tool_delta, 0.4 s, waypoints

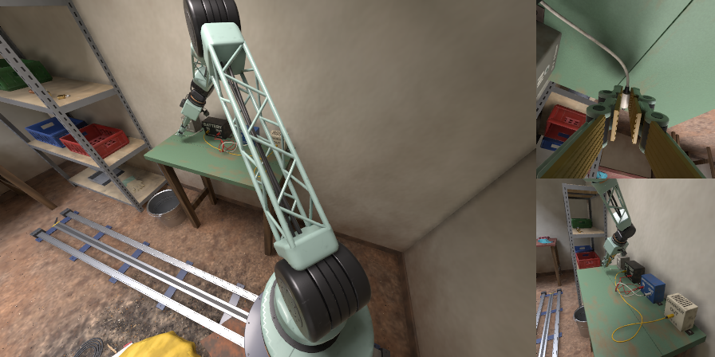R -526 561 963, -61 79 2, 4 5 -100, 11. Base. Camera 628, 0 70 71, 100 0 0

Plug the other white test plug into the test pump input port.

R495490495524494526489 B500500500
